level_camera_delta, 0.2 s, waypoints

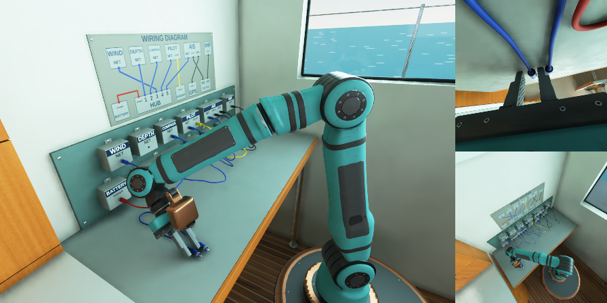R -119 515 460, 55 70 -45, 63 0 77, 22. Camera 531, -2 44 90, 100 4 0

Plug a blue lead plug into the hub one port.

R504501496500500500500
